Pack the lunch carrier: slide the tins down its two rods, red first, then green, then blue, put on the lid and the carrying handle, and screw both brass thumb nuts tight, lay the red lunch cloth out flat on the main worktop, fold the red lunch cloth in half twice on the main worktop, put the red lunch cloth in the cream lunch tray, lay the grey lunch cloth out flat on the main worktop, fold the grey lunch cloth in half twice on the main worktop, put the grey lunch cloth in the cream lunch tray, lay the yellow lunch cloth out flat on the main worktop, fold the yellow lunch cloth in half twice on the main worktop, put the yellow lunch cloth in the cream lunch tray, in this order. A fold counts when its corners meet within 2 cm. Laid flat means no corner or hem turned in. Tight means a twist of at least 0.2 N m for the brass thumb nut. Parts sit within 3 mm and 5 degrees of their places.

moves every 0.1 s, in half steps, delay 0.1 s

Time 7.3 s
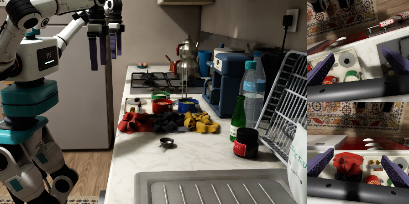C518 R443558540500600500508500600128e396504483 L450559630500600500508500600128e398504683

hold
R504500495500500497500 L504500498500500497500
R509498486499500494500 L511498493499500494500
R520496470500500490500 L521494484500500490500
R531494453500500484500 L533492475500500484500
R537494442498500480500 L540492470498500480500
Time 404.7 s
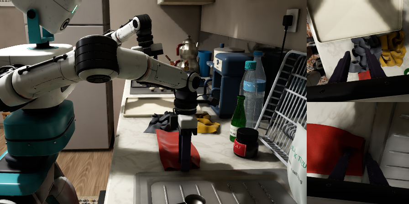C518 R524618441500600498506498400042e472528392 L500579547518598502598482506039e447537604

R500508513
R498508512
R498508509
hold
hold
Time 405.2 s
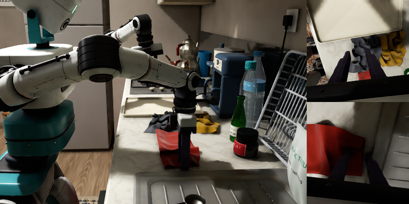C518 R524618444500600498506498400042e473528394 L500579547518598502598482506039e447537604

hold
R497508500502500501500
R497508500506500502500
R497510500509500502500
hold
hold
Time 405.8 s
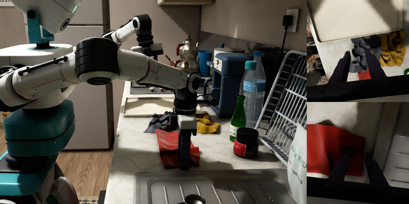C518 R524618444500600503506503400042e472529392 L500579547518598502598482506039e447537604

hold
R498508499499498502495
R498510499
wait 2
R497508500
hold
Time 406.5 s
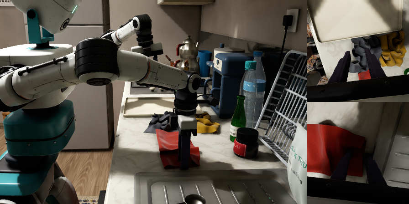C518 R524618444500600504506504400037e472530392 L500579547518598502598482506039e447537604

R498510499499500502495
hold
hold
hold
R498508496497500500495
hold
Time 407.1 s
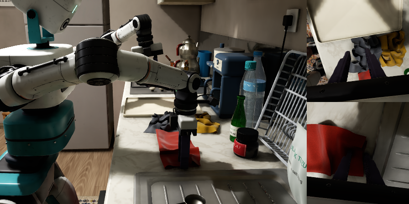C518 R524618444500600504506504400028e472530392 L500579547518598502598482506039e447537604

R500510497
R500510497499500502500
R498510496499500502495
hold
hold
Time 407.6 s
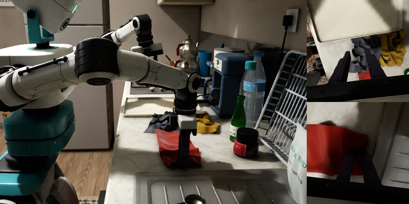C518 R524618444500600504506504400023e472530392 L500579547518598501598482506039e447537604

hold
R498510496499500502495
hold
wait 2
R498510496497500500494
hold
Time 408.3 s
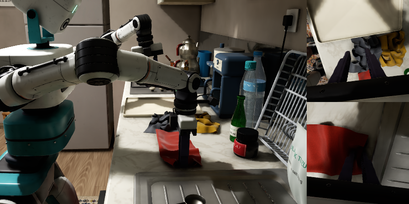C518 R524618444500600504506504400019e472530392 L500579547518598501598482506039e447537604

hold
hold
R498510496499500502496
hold
hold
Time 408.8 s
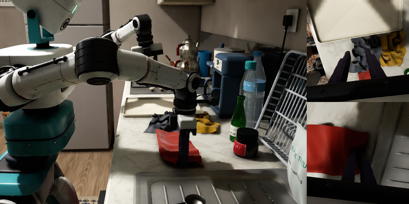C518 R524618444500600503506503400011e472529392 L500579547518598501598482506039e447537604

hold
R498508496499500502496
hold
R500510497
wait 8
R500508497
hold
hold
R500510497
hold
hold
hold
hold
R500508497
hold
R500510497
hold
hold
R500508497
hold
R500510497
hold
hold
hold
hold
R500508497
hold
hold
R500510497
hold
hold
hold
hold
R500508497
hold
hold
R500510497
hold
hold
